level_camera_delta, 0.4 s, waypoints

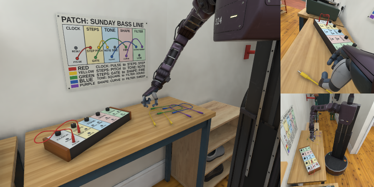R 47 302 762, 9 92 -38, -97 0 -23, 11, tips 14 23 91, 14 56 91, 5 36 62, -8 33 55, -18 33 50. Base. Camera 378, 0 28 96, 100 2 0

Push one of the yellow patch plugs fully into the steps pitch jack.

R505531491489510498499t500500500i500500500m500500500l500500500 B500500500
